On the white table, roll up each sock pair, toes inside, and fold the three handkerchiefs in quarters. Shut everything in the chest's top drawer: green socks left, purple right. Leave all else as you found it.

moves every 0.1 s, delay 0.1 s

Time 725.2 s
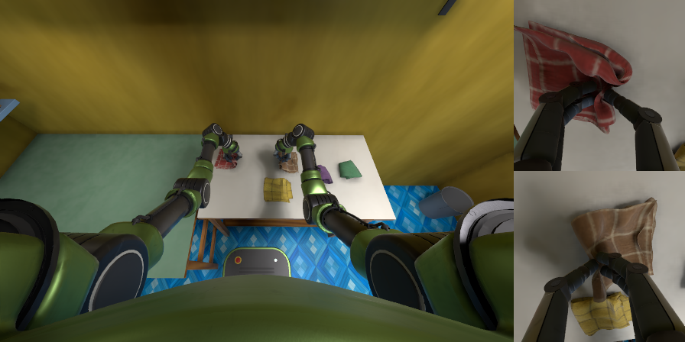C560 R536697388502600503599499485000t500490646i512504648m488508647e555639297 L466706392500600502600500497010t500515645i512488645m488487645e447631308 E500560

Lt500491497i500505499m500504499
L499501498
L499501498t500494498i500504499
Li500505498m500504499
L499501498
L498501498t500495498
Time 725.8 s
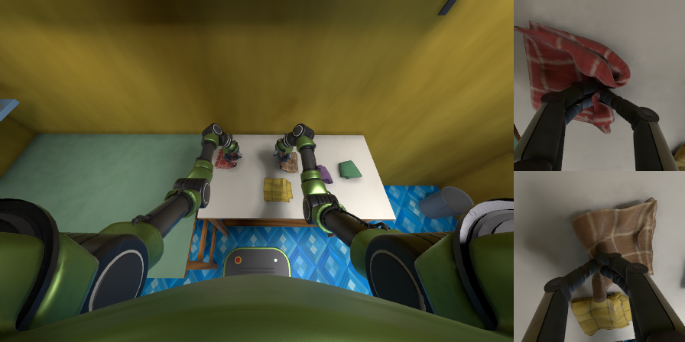C560 R536697388502600503599499485000t500490646i512504648m488508647e555639297 L466706392500600502600500497002t500509643i512491645m488489644e447631307 E500560

Li500504499
hold
hold
L498501498i500504499
hold
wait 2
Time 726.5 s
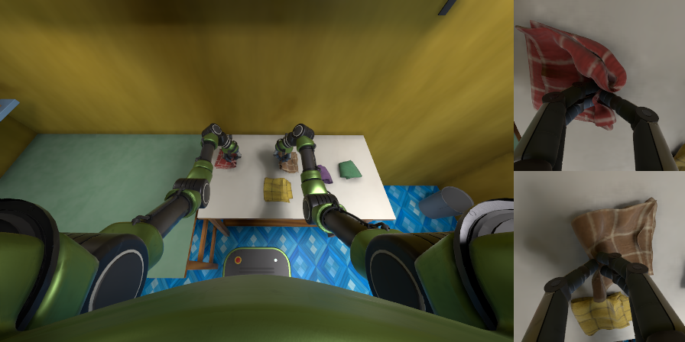C560 R536697388502600503599499485000t500490646i512504648m488508647e555639297 L465706392500600502600500497000t500508642i512492645m488490644e447631307 E500560

Lt500495499
L499500498
L499497498
L498493498i500504499m500504499
L498490499t500495498
L498487499
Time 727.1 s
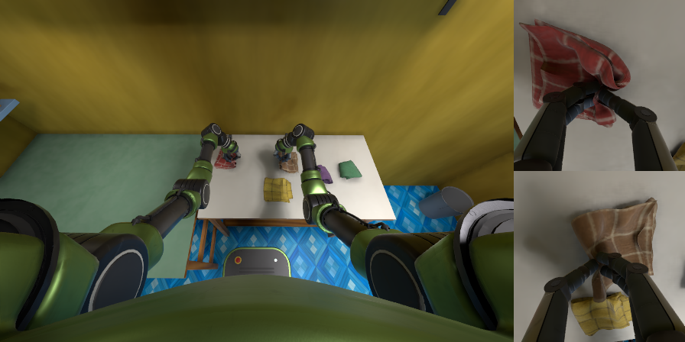C560 R536697388502600503599498485000t500490646i512504648m488508647e555639297 L465705392500600501600500497000t500507643i512493645m488491644e447631306 E500560

L498487499m500504499
L498487499i500504498
L498487498
L498487499t500495498
L498487499
